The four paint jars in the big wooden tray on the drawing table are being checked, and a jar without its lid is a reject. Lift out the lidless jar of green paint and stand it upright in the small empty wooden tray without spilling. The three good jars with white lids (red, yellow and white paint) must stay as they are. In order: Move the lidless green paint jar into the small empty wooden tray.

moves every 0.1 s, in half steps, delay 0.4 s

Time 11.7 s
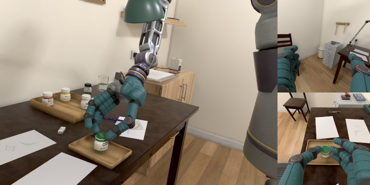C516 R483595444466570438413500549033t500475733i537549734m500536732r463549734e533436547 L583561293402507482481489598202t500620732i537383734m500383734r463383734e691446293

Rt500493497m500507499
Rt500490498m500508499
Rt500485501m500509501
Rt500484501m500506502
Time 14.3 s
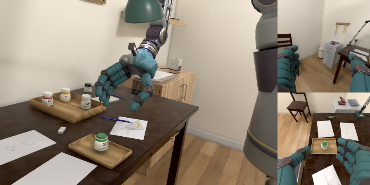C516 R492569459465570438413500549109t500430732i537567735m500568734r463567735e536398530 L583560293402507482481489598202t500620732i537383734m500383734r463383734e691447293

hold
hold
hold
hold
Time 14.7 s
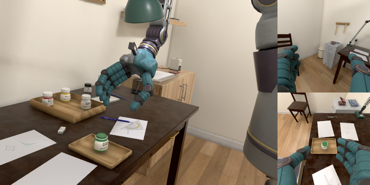C516 R492569459465570438413500549109t500430732i537567735m500568734r463567735e536398530 L583560293402507482481489598202t500620732i537383734m500383734r463383734e691446293

hold
hold
hold
hold
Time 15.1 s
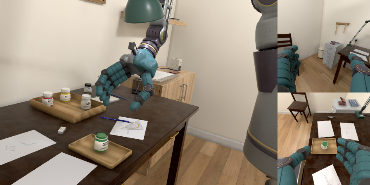C516 R492569459465570438413500549109t500430732i537567735m500568734r463567735e536398530 L583560293402507482481489598202t500620732i537383734m500383734r463383734e691446293

hold
hold
hold
hold
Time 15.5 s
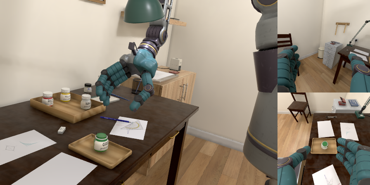C516 R492569459465570438413500549109t500430732i537567735m500568734r463567735e536398530 L583560293402507482481489598202t500620732i537383734m500383734r463383734e691446293

done
